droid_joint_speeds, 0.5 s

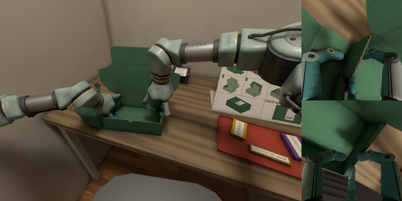R joints 114 5 -110 83 -91 91 -46, 496 33 880, 1 0 -100, 0 -100 0, 29, tips 0 -23 133, 19 11 132, -19 11 132. L joints 84 59 -86 123 -150 82 13, 549 259 822, 62 -10 -78, 64 -52 57, 42, tips 0 28 133, 25 -14 132, -27 -14 132. Torso joints 201. Base. Head 8 38. Camera 105 13 1249, 77 11 -62, 14 -99 0

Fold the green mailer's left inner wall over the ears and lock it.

[0.01, 0.01, 0.00, 0.01, 0.00, 0.00, 0.00, 0.74, 0.000, 0.000, 0.000, 0.002, 0.002, 0.000, -0.001, 0.002, 0.001, 0.04, 0.02, 0.01, 0.05, 0.02, 0.05, -0.01, 0.62, 0.000, 0.006, -0.002, 0.003, -0.002, 0.000, 0.002, -0.003, 0.001, 0.000, 0.000, 0.000, 0.000, 0.00, 0.00]
